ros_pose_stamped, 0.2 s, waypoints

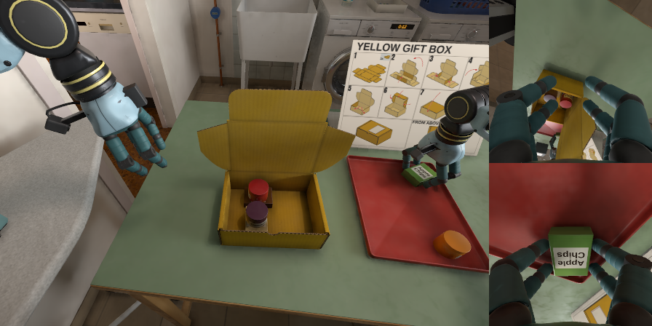R 547 -464 26, 6 -14 -99, 92 39 0, 51, tips 19 -33 130, 19 33 131, -19 33 131, -19 -33 131. L 413 183 200, 1 -26 -97, 94 33 -8, 35, tips 19 26 131, 19 -25 131, -19 -25 131, -19 25 131. Base. Head 2 47. Camera 133 2 491, 68 3 -73, 4 -100 0
right_pose: {position: {x: 0.5472, y: -0.4642, z: 0.0263}, orientation: {x: 0.550, y: 0.832, z: -0.041, w: 0.062}}
right_gripper: {position: 0.0508}
right_thumb: {thumb_x: 0.0190, thumb_y: -0.0335, thumb_z: 0.1305}
right_index: {index_x: 0.0186, index_y: 0.0335, index_z: 0.1307}
right_middle: {middle_x: -0.0186, middle_y: 0.0333, middle_z: 0.1306}
right_ring: {ring_x: -0.0186, ring_y: -0.0331, ring_z: 0.1307}
left_pose: {position: {x: 0.4135, y: 0.1833, z: 0.2002}, orientation: {x: 0.568, y: 0.812, z: -0.105, w: 0.077}}
left_gripper: {position: 0.0350}
left_thumb: {thumb_x: 0.0186, thumb_y: 0.0258, thumb_z: 0.1307}
left_index: {index_x: 0.0186, index_y: -0.0254, index_z: 0.1311}
left_middle: {middle_x: -0.0186, middle_y: -0.0253, middle_z: 0.1313}
left_ring: {ring_x: -0.0186, ring_y: 0.0254, ring_z: 0.1311}
base: {forward: 0.0000, left: 0.0000, turn_left: 0.000}
head: {pan: 0.038, tilt: 0.821}

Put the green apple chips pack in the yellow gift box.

right_pose: {position: {x: 0.5472, y: -0.4640, z: 0.0235}, orientation: {x: 0.550, y: 0.832, z: -0.041, w: 0.063}}
right_gripper: {position: 0.0322}
right_thumb: {thumb_x: 0.0190, thumb_y: -0.0295, thumb_z: 0.1305}
right_index: {index_x: 0.0186, index_y: 0.0281, index_z: 0.1307}
right_middle: {middle_x: -0.0186, middle_y: 0.0284, middle_z: 0.1307}
right_ring: {ring_x: -0.0186, ring_y: -0.0282, ring_z: 0.1308}
left_pose: {position: {x: 0.4132, y: 0.1833, z: 0.2003}, orientation: {x: 0.568, y: 0.812, z: -0.105, w: 0.077}}
left_gripper: {position: 0.0349}
left_thumb: {thumb_x: 0.0186, thumb_y: 0.0259, thumb_z: 0.1306}
left_index: {index_x: 0.0186, index_y: -0.0259, index_z: 0.1314}
left_middle: {middle_x: -0.0186, middle_y: -0.0256, middle_z: 0.1313}
left_ring: {ring_x: -0.0186, ring_y: 0.0259, ring_z: 0.1314}
